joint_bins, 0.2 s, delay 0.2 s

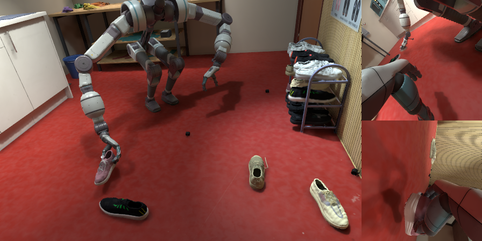R joints 59 65 -70 64 -94 -38 108, 650 -738 113, 62 -63 -47, 71 70 0, 57, tips 22 19 153, 29 97 154, 6 96 154. L joints 51 71 -48 123 78 -38 -61, 474 249 249, 10 0 -99, 0 100 0, 108, tips 22 6 154, 30 -122 155, 6 -122 154. Torso joints 49. Base. Camera 2012 -950 1109, -75 42 -51, 55 83 -11

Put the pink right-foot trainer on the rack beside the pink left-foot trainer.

122 136 131 151 137 125 108 91 128 128 128 128 128 128 128 128 128 128 128 128 128 128 128 128 232 128 128 128 128 128 128 128 128 128 128 128 128 128
